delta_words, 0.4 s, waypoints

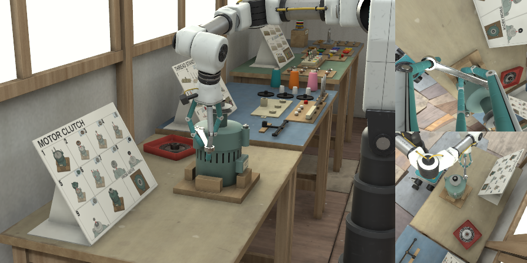R 23 500 1504, -4 96 27, -14 -27 95, 38, tips 0 -66 200, 6 2 199, -4 2 199. Base. Camera 696, 0 29 96, 100 -1 0

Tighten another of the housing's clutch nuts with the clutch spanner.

R left 52 away 2 cw 27 close 15t500501500i496500499m506500498 B500500500
